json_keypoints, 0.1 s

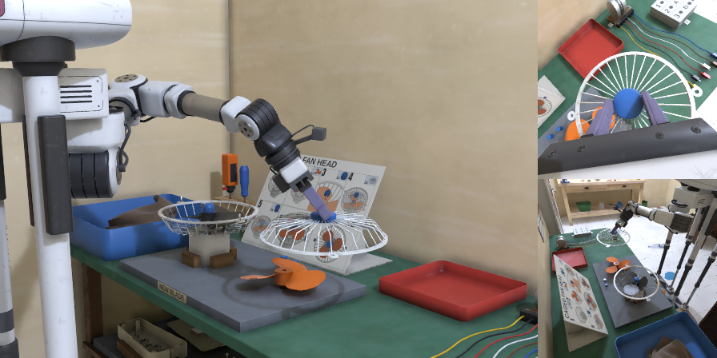R 659 -160 242, 47 -34 -81, -58 -81 0, 49. Base. Camera -232 -1105 530, 61 77 -17, 78 -62 0
{"arm": {"points": [602.5, -119.0, 339.4, 679.6, -132.0, 242.0, 639.2, -188.5, 242.3]}, "base": [0.0, 0.0, 0.000]}

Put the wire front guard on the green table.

{"arm": {"points": [611.2, -160.1, 303.0, 685.7, -177.7, 205.9, 651.0, -226.1, 206.3]}}
